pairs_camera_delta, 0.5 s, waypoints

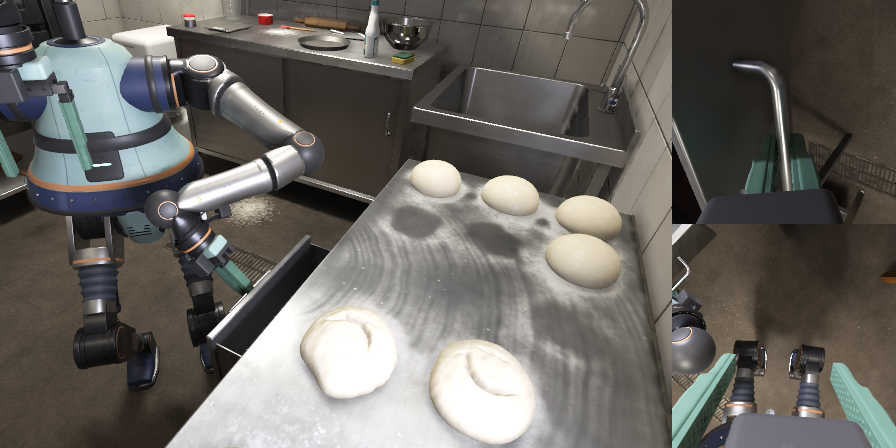R -401 -84 559, -5 81 58, -95 14 -27, 80. L -166 139 786, 57 72 40, -75 25 62, 10. Camera 626, 5 -81 -58

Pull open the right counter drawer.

R: position x=+0 y=-1 z=+0 rotation rx=-0.1 ry=+0.0 rz=-0.1 | L: position x=-128 y=-43 z=+50 rotation rx=+3.9 ry=-5.3 rz=+9.4 grip=-10
